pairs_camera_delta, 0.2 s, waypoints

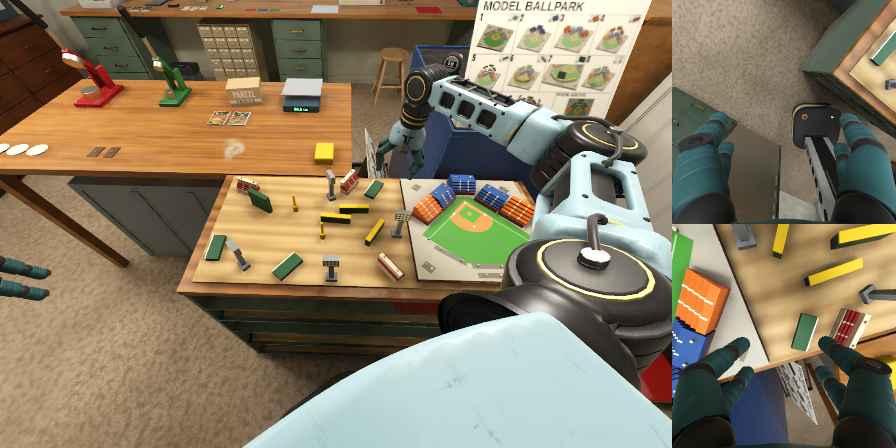R 166 -158 693, -9 59 81, -95 -29 11, 71, tips 18 -43 131, 19 44 131, -19 44 131, -19 -43 131. L -480 111 332, 0 61 80, 85 -42 32, 112, tips 19 66 131, 19 -66 131, -19 -66 131, -19 66 131. Base. Head -32 53. Camera 580, 0 -61 -80

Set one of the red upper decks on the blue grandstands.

R: position x=-74 y=-13 z=+19 rotation rx=+0.9 ry=+5.6 rz=+9.0 thumb thumb_x=+0 thumb_y=+0 thumb_z=+0 index index_x=+0 index_y=+0 index_z=+0 middle middle_x=+0 middle_y=+0 middle_z=+0 ring ring_x=+0 ring_y=+0 ring_z=+0 | L: rotation rx=+0.1 ry=+0.0 rz=+0.0 | base forward=+0 left=+0 turn_left=+0.0 | head pan=+0.1 tilt=+0.0
